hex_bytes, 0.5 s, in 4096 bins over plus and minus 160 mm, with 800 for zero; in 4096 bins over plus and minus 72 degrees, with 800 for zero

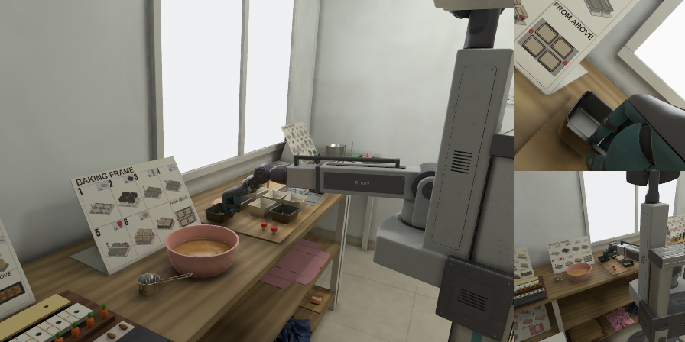R -89 528 1338, -12 99 6, -89 -14 43, 2, tips 15 37 123, 24 54 121, 6 54 122, -8 31 78, -18 32 70. Base. Camera 570, 1 25 97, 100 -4 0

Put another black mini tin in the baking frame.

80281E7797F97FF800FF18198C07B37E47AD7E67F578D7D08017EB7B481A7F27AF800800800
